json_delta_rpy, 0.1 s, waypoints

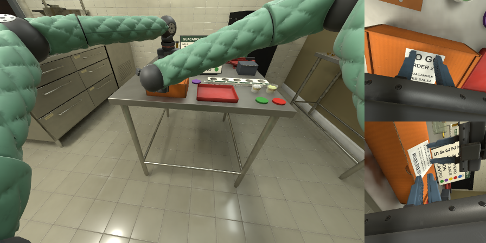R 754 159 111, 94 -1 -34, 34 0 94, 10. L 886 174 94, 3 0 -100, -1 -100 0, 36. Base. Camera 149 15 345, 77 9 -63, 12 -99 0

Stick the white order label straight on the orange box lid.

{"right": {"position": {"x": -10.7, "y": -87.4, "z": 42.2}, "rotation": {"roll": -0.3, "pitch": -0.1, "yaw": 0.3}}, "left": {"position": {"x": -22.5, "y": -0.1, "z": -2.0}}, "base": {"forward": 0.0, "left": 0.1, "turn_left": 0.0}}
